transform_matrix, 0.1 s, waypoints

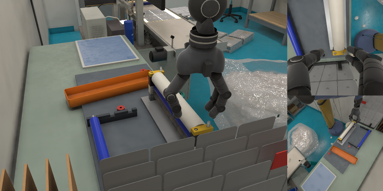R 646 -355 1053, 0 -1 -100, -94 33 -1, 67, tips 0 -45 177, 15 44 178, -15 44 178. Base. Camera 1008 55 1442, -39 -74 -54, -88 47 -2
matrix: -0.327 -0.945 0.004 0.646 -0.945 0.327 -0.007 -0.355 0.006 -0.007 -1.000 1.053; gripper: 0.067; thumb: 0.000 -0.045 0.177; index: 0.015 0.044 0.178; middle: -0.015 0.044 0.178
base: 0.000 0.000 0.000

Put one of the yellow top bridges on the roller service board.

matrix: -0.330 -0.944 -0.001 0.639 -0.944 0.330 -0.003 -0.325 0.003 0.000 -1.000 1.021
base: 0.000 0.000 -0.001
